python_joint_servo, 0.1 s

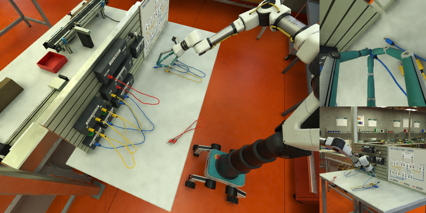R joints 80 64 -115 91 54 -12 -145, 723 -389 82, 67 26 -69, -64 -26 -72, 8, tips 0 -13 200, 9 -2 196, -9 -1 196. Torso joints 475. Base. Camera 484 374 899, 14 -47 -87, -95 -31 2
arm.servo_j([1.399, 1.123, -1.999, 1.590, 0.942, -0.215, -2.536])
arm.gripper.move(0.008)
arm.move_thumb(0.000, -0.013, 0.200)
arm.move_index(0.009, -0.002, 0.196)
arm.move_middle(-0.009, -0.001, 0.196)
torso.move(0.475)
base.move(0.000, 0.000, 0.000)

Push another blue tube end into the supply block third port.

arm.servo_j([1.565, 1.239, -2.010, 1.792, 0.980, -0.386, -2.529])
arm.gripper.move(0.012)
arm.move_thumb(0.000, -0.012, 0.200)
arm.move_index(-0.011, -0.005, 0.188)
arm.move_middle(0.011, -0.005, 0.188)
